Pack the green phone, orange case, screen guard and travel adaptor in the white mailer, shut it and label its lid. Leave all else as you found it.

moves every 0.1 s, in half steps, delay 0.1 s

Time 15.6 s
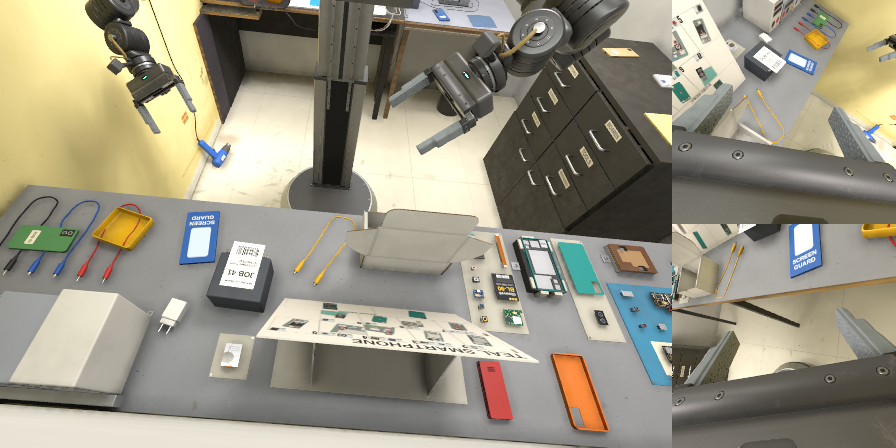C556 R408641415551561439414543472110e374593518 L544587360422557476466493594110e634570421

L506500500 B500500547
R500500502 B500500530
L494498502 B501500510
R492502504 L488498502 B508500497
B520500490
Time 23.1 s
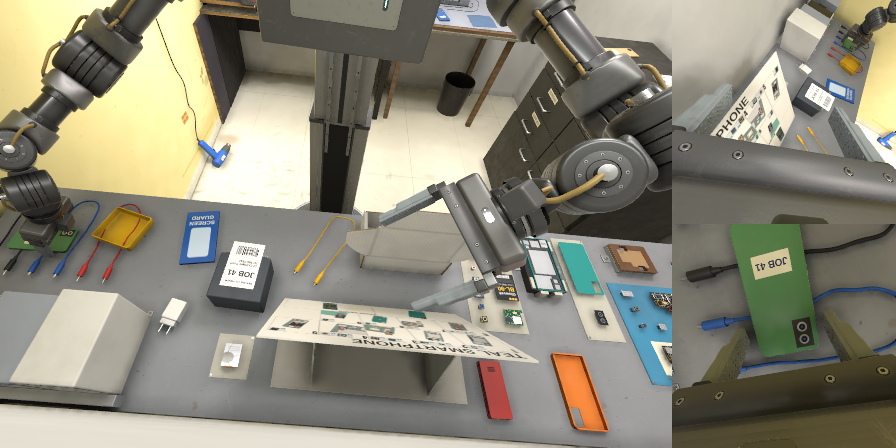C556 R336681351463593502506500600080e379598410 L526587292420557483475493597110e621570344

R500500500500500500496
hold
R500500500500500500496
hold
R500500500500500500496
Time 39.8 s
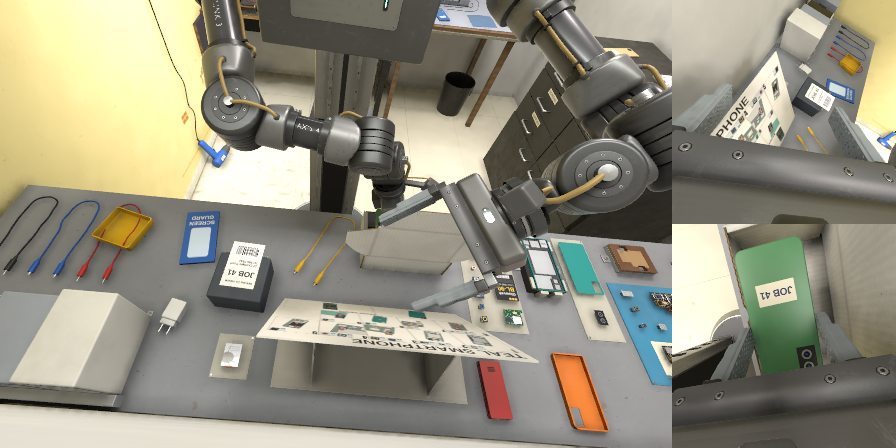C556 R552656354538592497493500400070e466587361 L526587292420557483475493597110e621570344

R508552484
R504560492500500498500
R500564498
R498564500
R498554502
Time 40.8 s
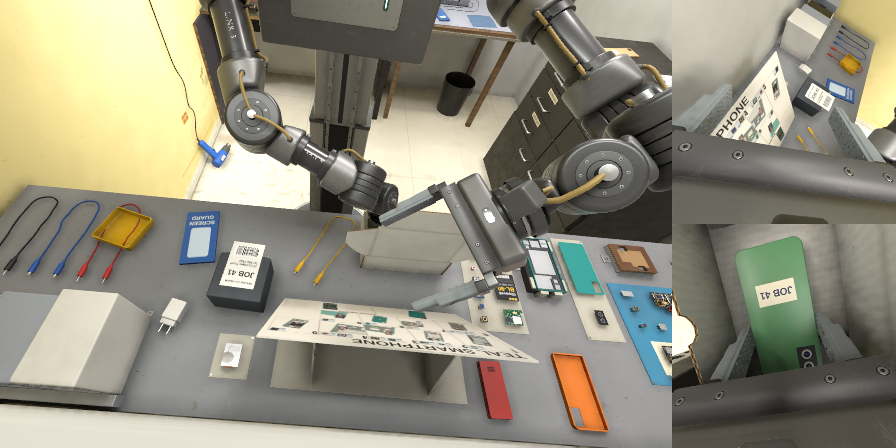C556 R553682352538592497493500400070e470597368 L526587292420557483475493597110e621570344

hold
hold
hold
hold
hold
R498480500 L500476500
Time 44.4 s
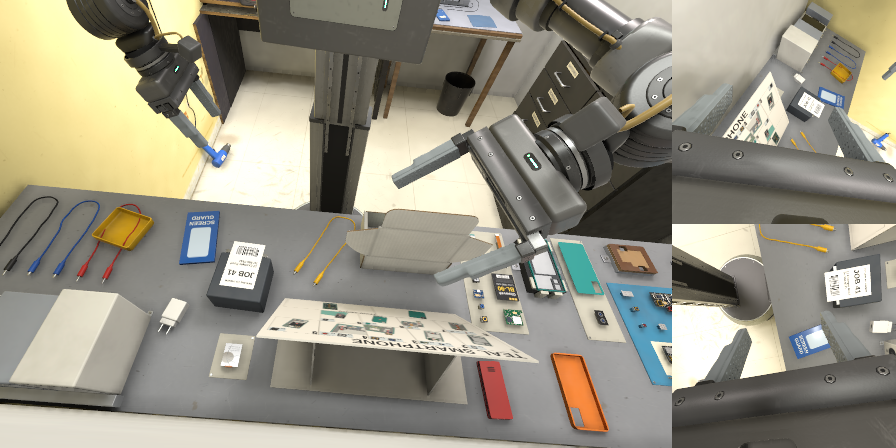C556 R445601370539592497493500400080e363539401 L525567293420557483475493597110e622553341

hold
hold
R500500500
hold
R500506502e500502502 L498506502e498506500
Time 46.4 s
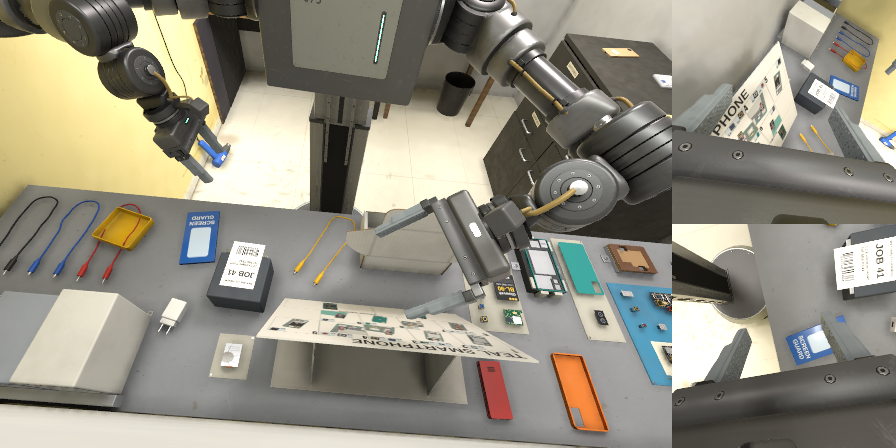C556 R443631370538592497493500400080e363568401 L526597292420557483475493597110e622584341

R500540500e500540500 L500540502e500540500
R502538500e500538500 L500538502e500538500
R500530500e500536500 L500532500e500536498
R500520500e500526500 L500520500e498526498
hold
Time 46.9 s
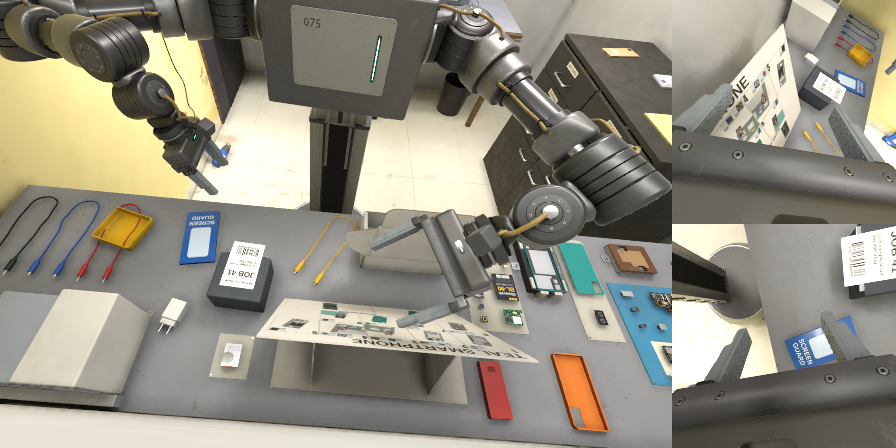C556 R443640370538592497493500400080e363578401 L526606292420557483475493597110e622593341

hold
hold
hold
hold
L524508502502494498486
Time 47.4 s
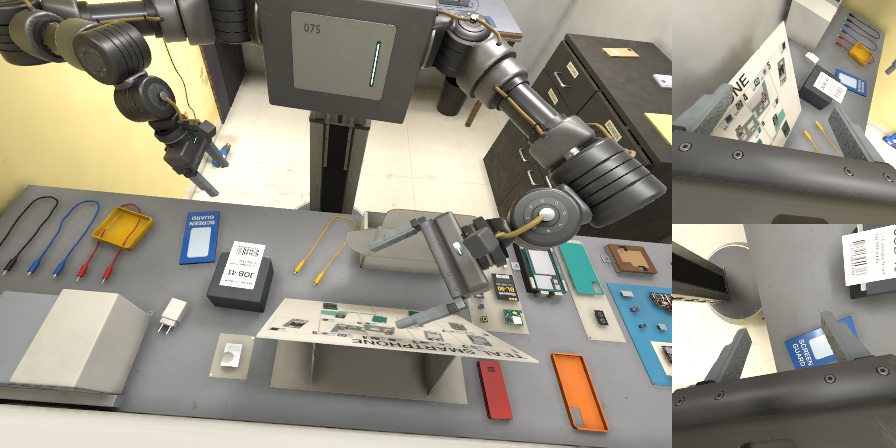C556 R443640370538592497493500400080e363578401 L525606293420557483475493597110e622593341

L550514505504488496500
L576518509506480492500
L594522509508476490500e568492545
L604530507510474490500e575484553
L604532507510472490500
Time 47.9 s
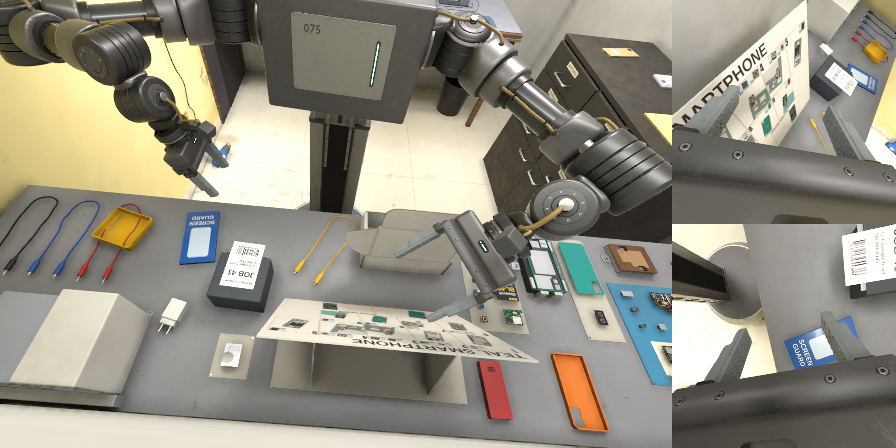C556 R443640370538592497493500400080e363578401 L543611294426563474460490591096e636592350

L604536503510472490500
L604538499510472488500
L604544495510472488500
L602544493510474490500
L600548489510474490500
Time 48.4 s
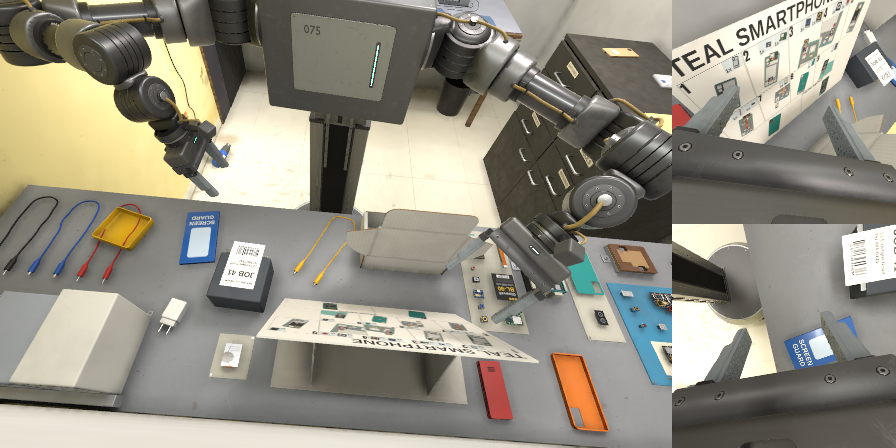C556 R443640370538592497493500400080e363578401 L570621294441572464437487577096e650592363

L598550485510472488500
L596552481510472488500
L594552477508474490500
L594554475508474490500
L594556473508472488500
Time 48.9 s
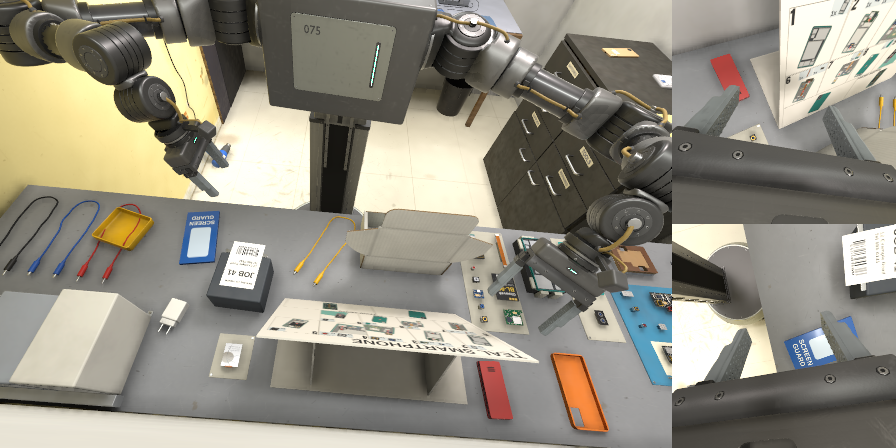C556 R443640370538592497493500400080e363578401 L596634290457580458420488558096e655593370

L592556471510472488500
L590554469510472488500
L590556467508472488500
L590554465508472490500
L590552465508474490500
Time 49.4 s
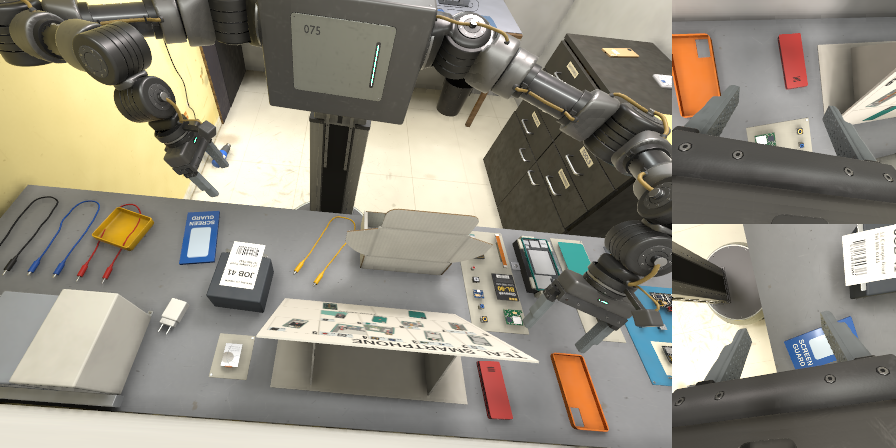C556 R443640370538592497493500400080e363578401 L621649282476587457407492535096e653595369

L592550465508474488500
L592548467510474488500
L588546469508474490500
L568552471506478492500
L544560476504486494500
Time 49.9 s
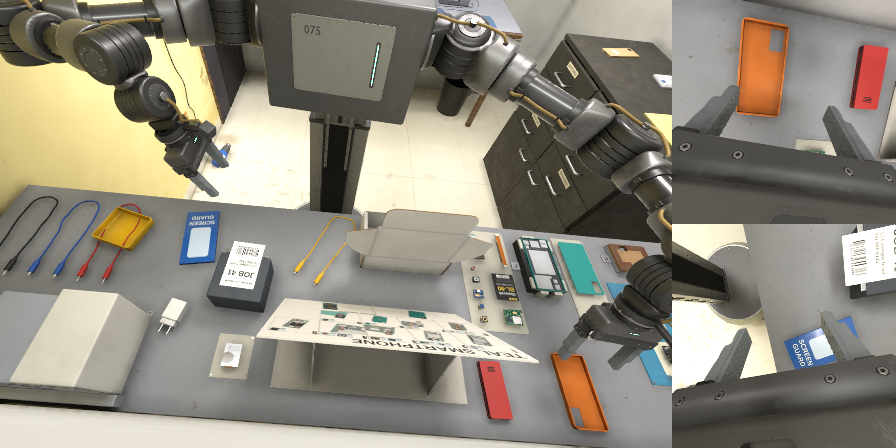C556 R443640370538592497493500400080e363578401 L644663273493592461401498512096e646596360

L520556482
L506542488
L498524492498500498500
hold
hold
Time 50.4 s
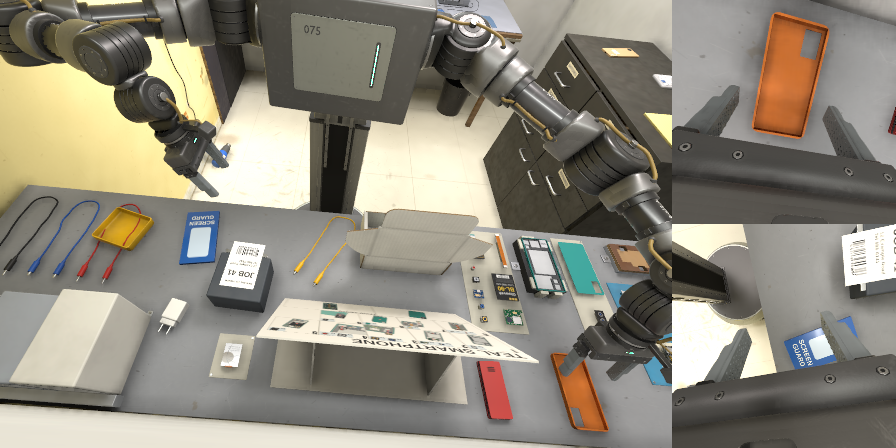C556 R443640370538592497493500400080e363578401 L649674270497592462400500508096e641600356

hold
hold
hold
L500520496
L498538494
L498542492
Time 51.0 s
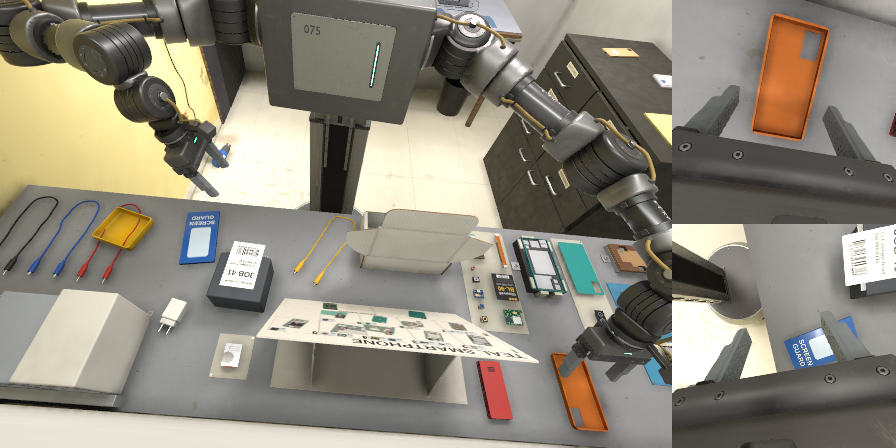C556 R443640370538592497493500400080e363578401 L649676270497592462400500508096e639602354

L500536492
L500520496
hold
L500498500
L500500500500500500497
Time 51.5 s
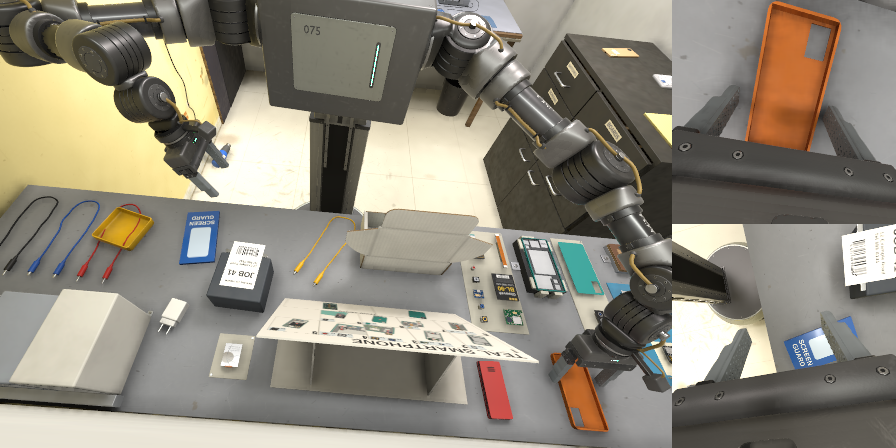C556 R443640370538592497493500400080e363578401 L648682268497592462400500508096e636604353

hold
L498500500500500500496
L498498500500500500497
hold
L500498500500500500497
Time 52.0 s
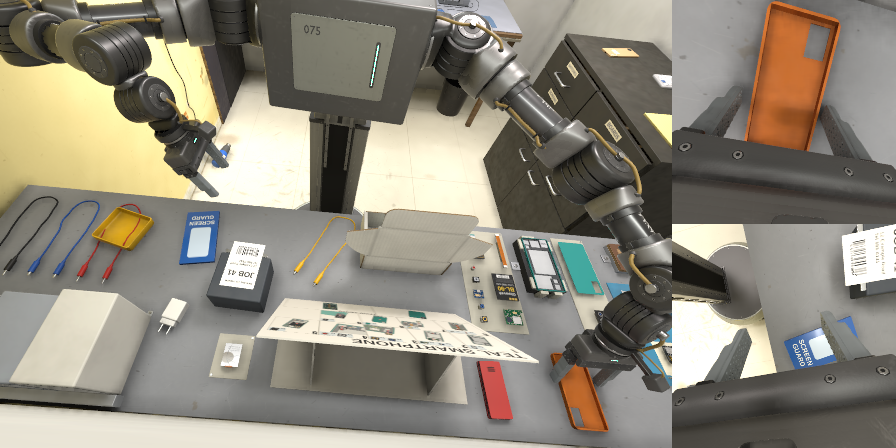C556 R443640370538592497493500400080e363578401 L648682268497592462400500508090e636604352

L500500500
L500500500500500500497
hold
L500500500500500500497
hold
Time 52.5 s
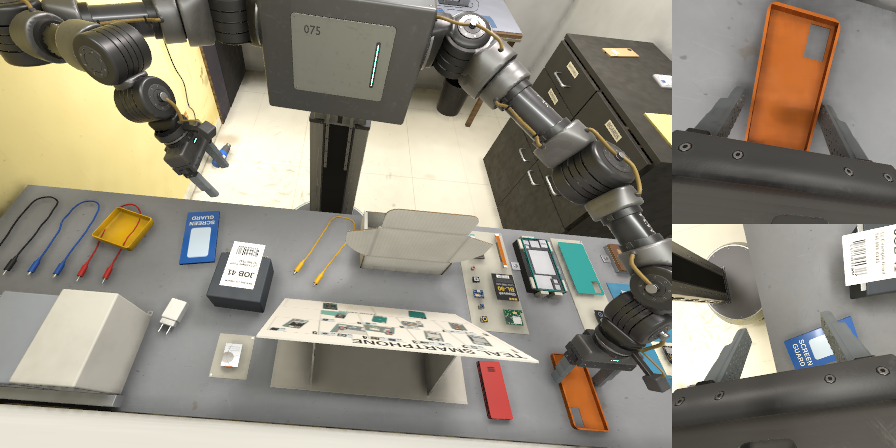C556 R443640370538592497493500400080e363578401 L648682268497592462400500508081e636604352

L500500500500500500497
hold
L500500500500500500497
hold
L500500500500500500497
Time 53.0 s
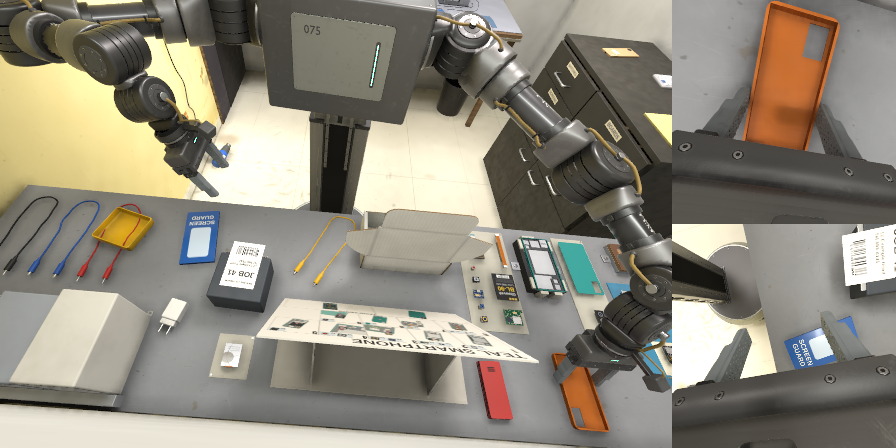C556 R443640370538592497493500400080e363578401 L648682268497592462400500508074e636604352

hold
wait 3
L500482502
L498462502
L492440506
L484430514500502500500
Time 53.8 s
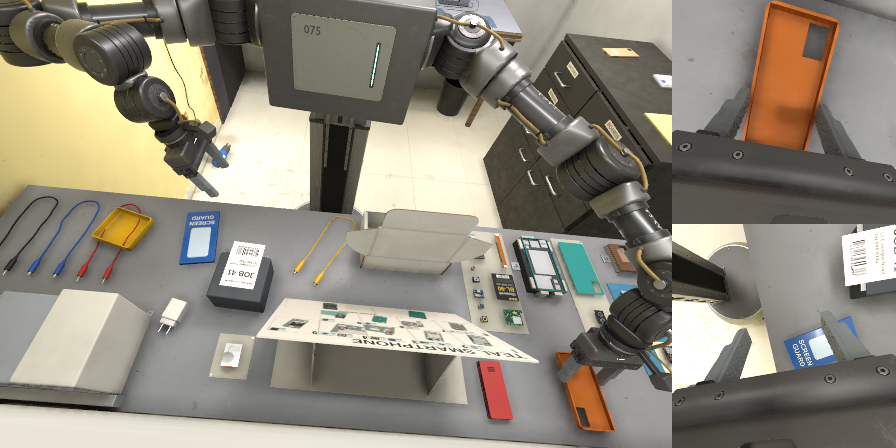C556 R443640370538592497493500400080e363578401 L648675269497592462400500508074e639601354

L462430530498504502500
L442436545498504502500
L431440555498504502500
L429438553498502502500
L431438551500498500500e524472524
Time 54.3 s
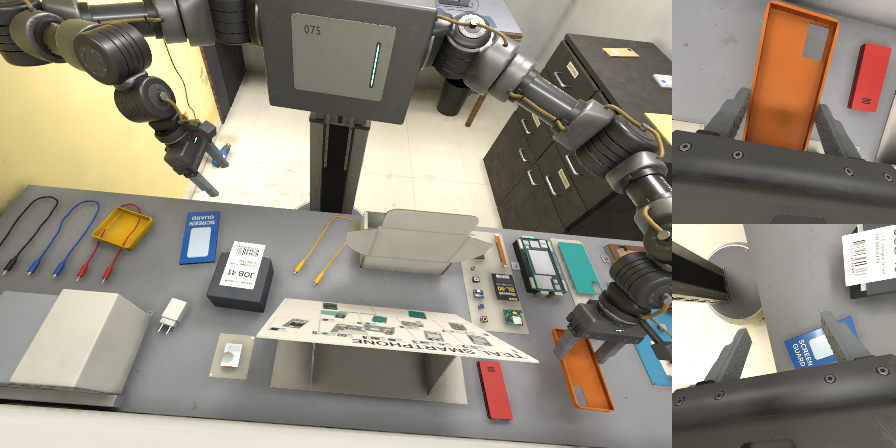C556 R443640370538592497493500400080e363578401 L633658280496591460401500511074e651596366

L432436547500496500500e518454514
L434434545500496502500e510446504
L434432545502496502500e504444498
L434428543502496502500e498440490
Re502498500 L434428541502496500500e490434488
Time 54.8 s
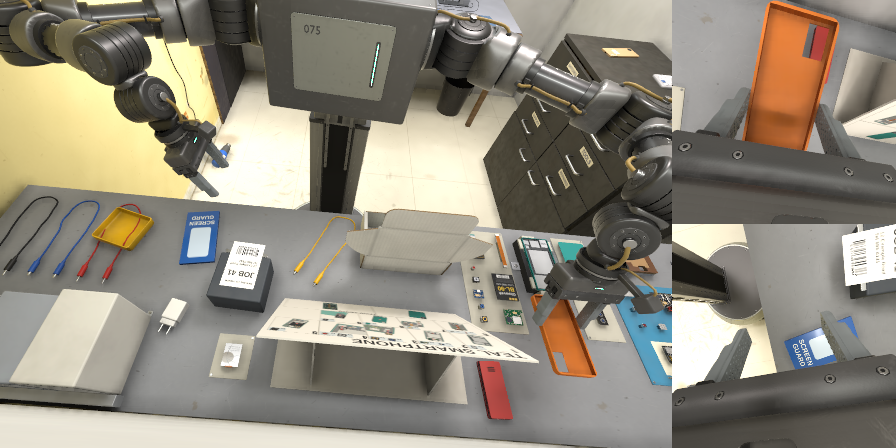C556 R443640370538592497493500400080e363578401 L616640292497591459400500507074e653583367

L432428541502496500500e484420486
L432428541502496500500e480410488
L432428541502496500500e474406488
L432432543e468410488
L430436545502498500500e464408492
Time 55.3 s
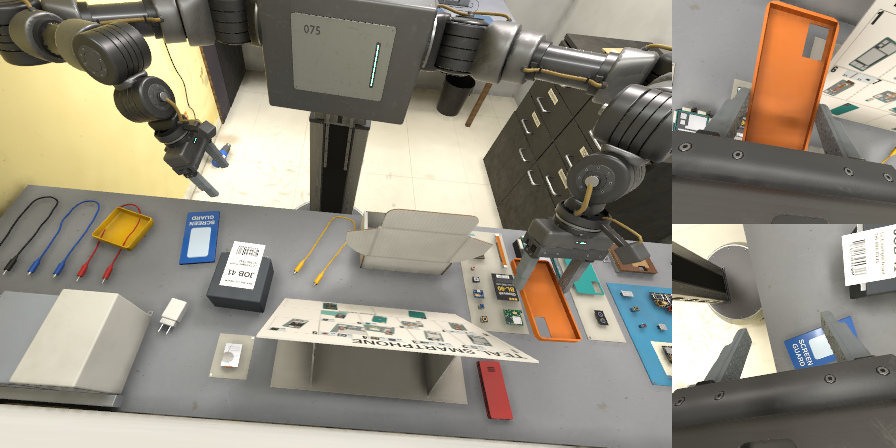C556 R443640370538592497493500400080e363578401 L598622302499591459400500504074e648561364

L426438545e454402494
L422444547e448398497
L419450551504500500500e442396503
L417454553504502500500e436396511
L419460553e434408513
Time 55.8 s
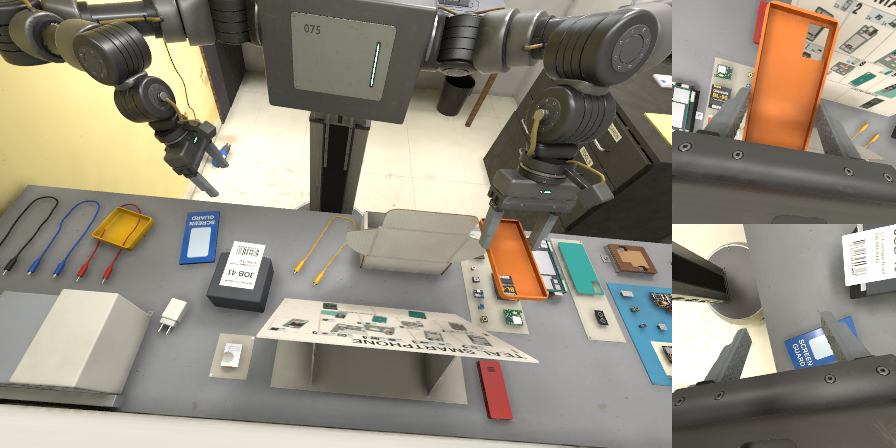C556 R443640370538592497493500400080e363578401 L578608315499592460400501503074e634535364

L421464553502506500500e438428507
L425470549502506500500e444446501
L442478539502506502500
L460486528
L480492514502502500500
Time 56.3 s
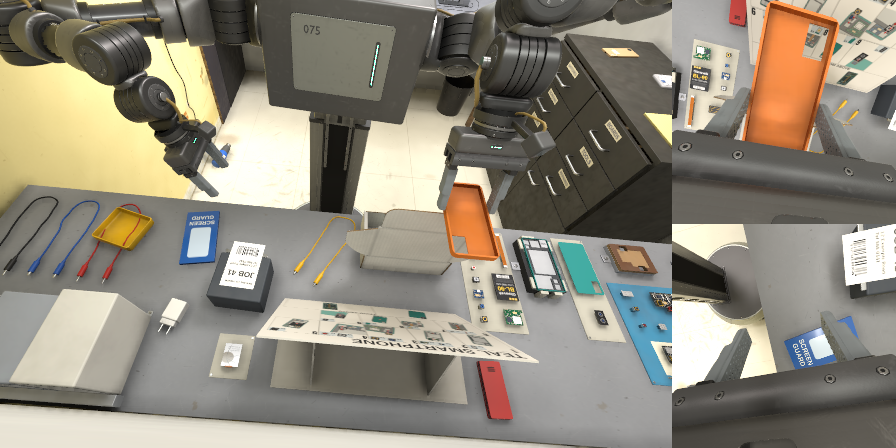C556 R443640370538592497493500400080e363578401 L561601327498592461400500507074e621521365

hold
hold
hold
B497500496
B489500484
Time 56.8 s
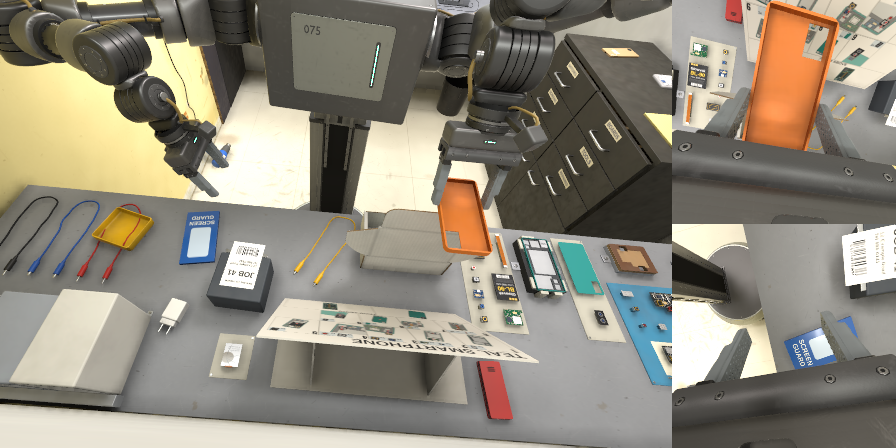C556 R443640370538592497493500400080e363578402 L560601327497593462400500508074e620521365

B478501467
R498498508 L496496508 B468501452
R496498512 L494494512498502500500 B460502443
R498498510 B455502436
B455503434
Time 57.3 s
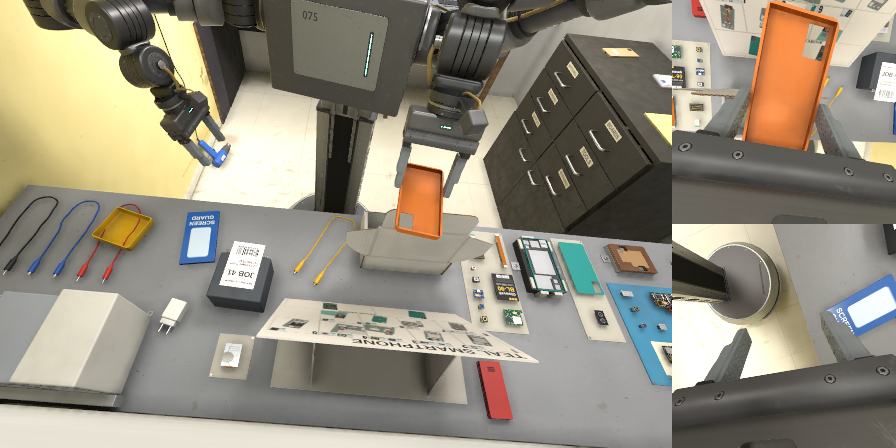C556 R433641403537592490474500403080e361578449 L540601339490592463404501527074e606521364

B457502437
L502502494 B462502444
B471501457
B481501472
R500502492
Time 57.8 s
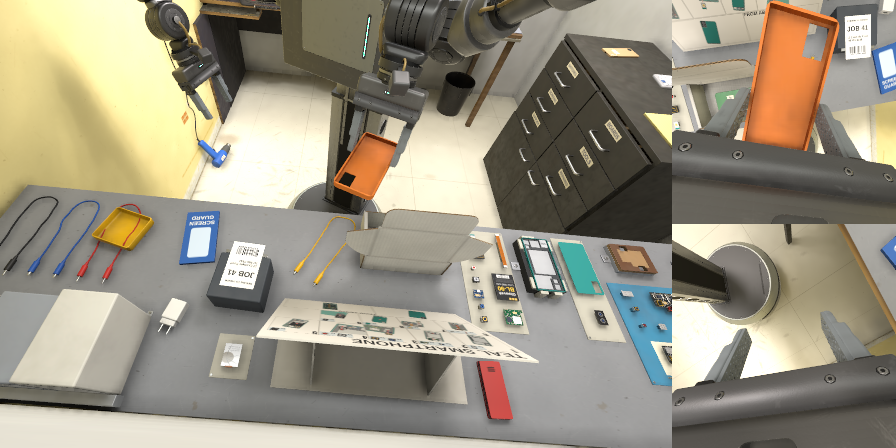C556 R430640438535592483457500410080e368578496 L523600355483592465411501545074e593521367

L502504492 B499500505
B501500518
R502500496 B500500531
R504498502 L506498504500498500500 B500500543
R504496502 B500500554
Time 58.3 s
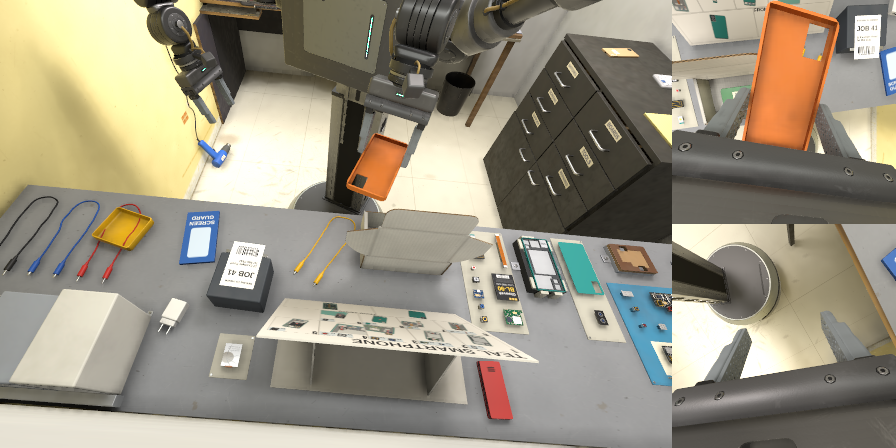C556 R435641429536592486465500406080e367578482 L535601354487593464407501536074e603521373

B500500563
R502500496 L502502496 B500500569
B500500574
B500500575
B500500574
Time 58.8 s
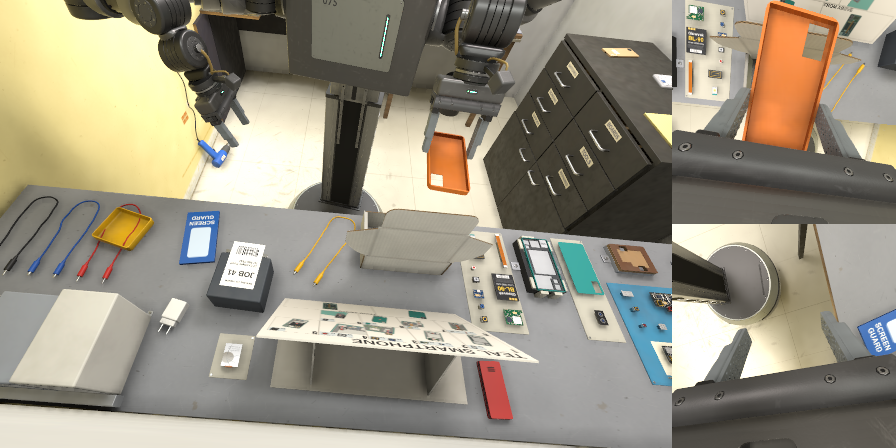C556 R453640406538592496490500401080e374578440 L569601360496593462401501511074e629521396

R500500502 B500500572
B500500565
B500500556
B500500547
B500500536
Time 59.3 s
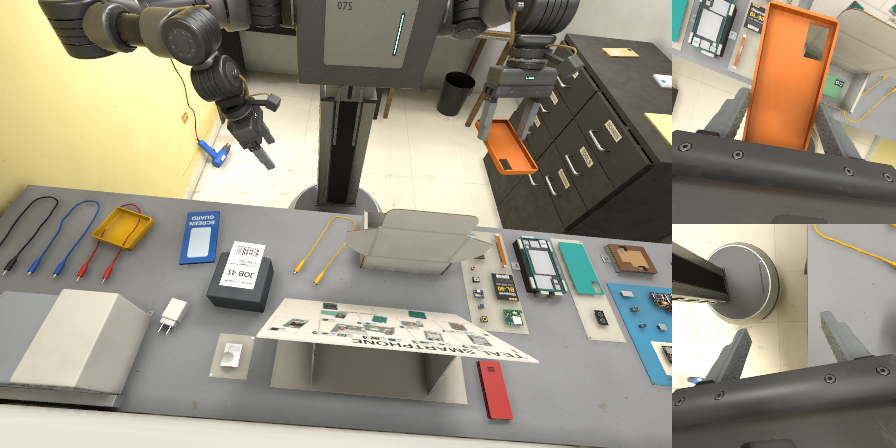C556 R473640391538592505513500401080e389578405 L597601373505593462401500487074e647521423

R498498502 B500500523
R496500502 L498498500 B500500510
L496498498
hold
hold
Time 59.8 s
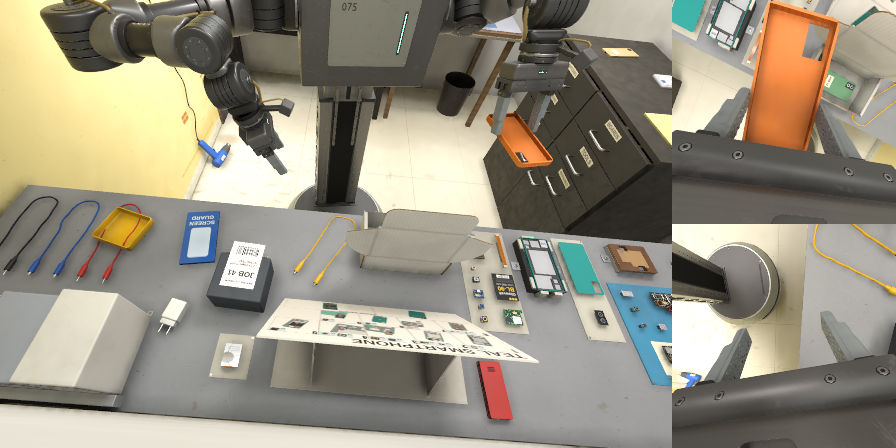C556 R477641389538592507518500402080e392578400 L601601376507592463401501483074e650521428

hold
hold
L494510498500508500500
L486520496500518500500
L478530492500528500500
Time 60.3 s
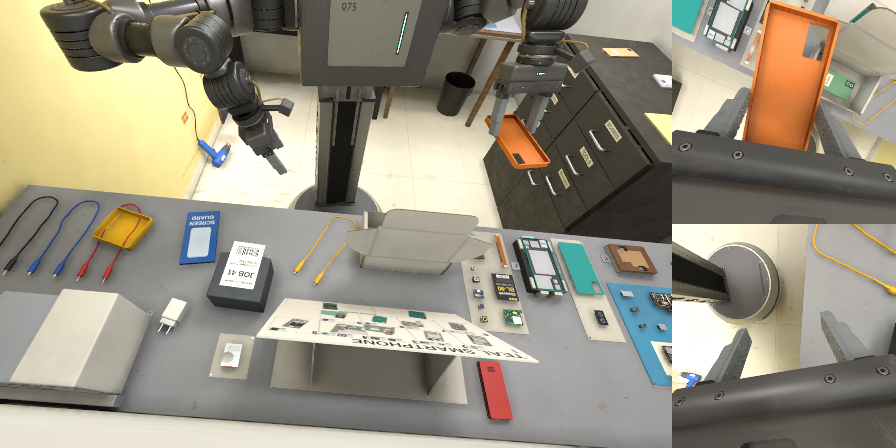C556 R477640389538592507518500402080e392578400 L600603376505592462401501489074e650522426

L474538490500534500500
L472542488500536500500
L472542488500538500500
L470542488500538502500
L470542488500538502500
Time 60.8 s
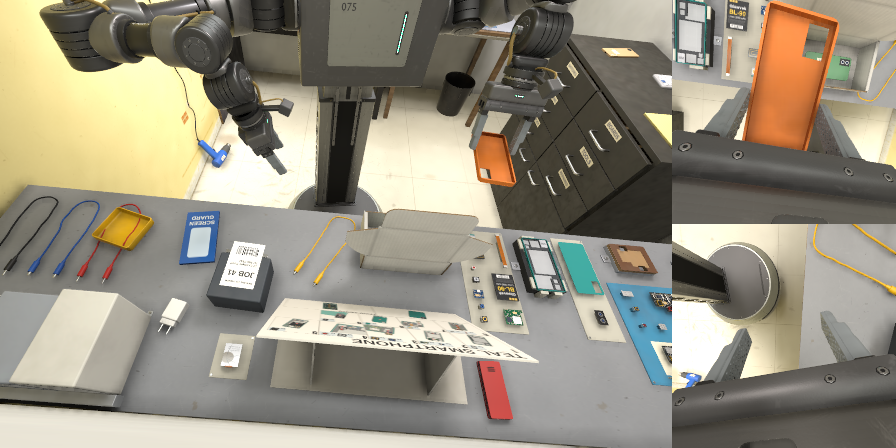C556 R477640389538592507518500402080e392578400 L592613373492593463403501522074e652532419

L470540488500538500500e506534476
L472540488498538500500e502532478
L472540486498538500500e506534478
L472540486500538502500e504536478
L472542486500538502500e500538476
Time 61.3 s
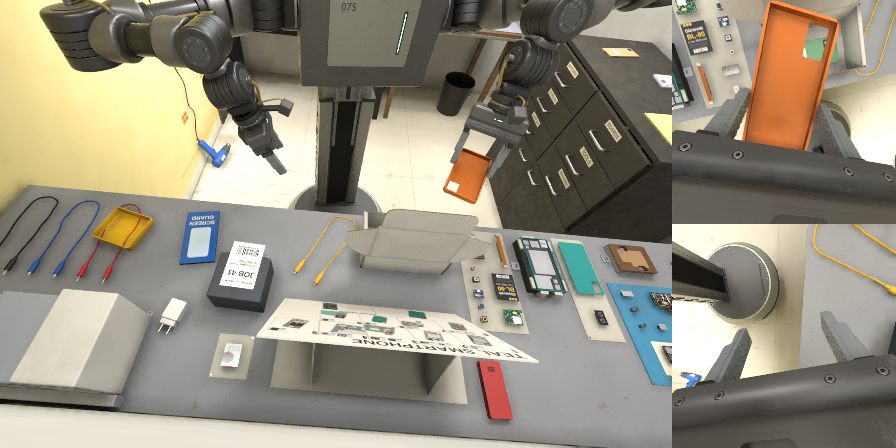C556 R477640389538592507518500402080e392578400 L585624369480592468416500554074e653541412

L472542486500538500500e498540474
L472540484500538500500e494538474
L472540484500538500500
L474538484500538500500
L474538484500538500500
